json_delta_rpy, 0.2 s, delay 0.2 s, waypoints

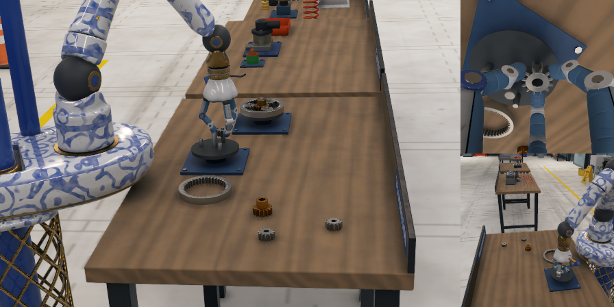R 436 60 84, 1 0 -100, 89 -46 1, 27, tips 0 -22 146, 19 11 146, -19 11 146. Base. Camera -162 -1794 821, 29 88 -38, 94 -34 -6

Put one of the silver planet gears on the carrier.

{"arm": {"position": {"x": -0.2, "y": 0.5, "z": -10.6}, "rotation": {"roll": 0.0, "pitch": 0.5, "yaw": 0.9}, "grip": 0.10, "thumb": {"thumb_x": 0.0, "thumb_y": 17.1, "thumb_z": -7.9}, "index": {"index_x": -24.3, "index_y": -11.8, "index_z": -14.8}, "middle": {"middle_x": 24.8, "middle_y": -11.2, "middle_z": -14.0}}, "base": {"forward": -0.1, "left": -0.2, "turn_left": 0.0}}
